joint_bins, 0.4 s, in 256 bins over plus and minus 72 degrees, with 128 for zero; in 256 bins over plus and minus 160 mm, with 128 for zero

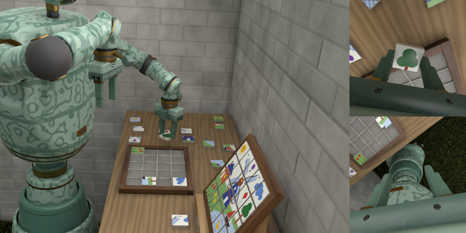R joints 115 29 -84 131 147 -111 139, 302 -84 1103, 0 -1 -100, 0 -100 1, 60. L joints 38 55 -50 121 97 -116 163, 372 267 848, -1 -1 -100, 95 -32 0, 47. Torso joints 330. Base. Camera 825 -970 1504, -30 87 -40, 94 35 5

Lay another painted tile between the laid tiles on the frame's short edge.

128 128 128 128 128 128 128 139 144 95 115 111 130 110 117 98 128 128 128 128
